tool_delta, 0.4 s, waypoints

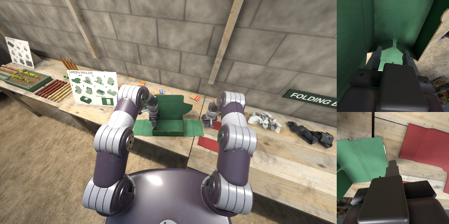R 290 801 499, 0 100 1, 100 0 4, 0. L -103 750 507, 0 100 2, -1 2 -100, 60. Base. Head 0 51. Camera 1652, 0 78 62, 100 0 0

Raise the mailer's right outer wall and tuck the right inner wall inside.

R500499511 L500501511500500500499 B500500500 E499500
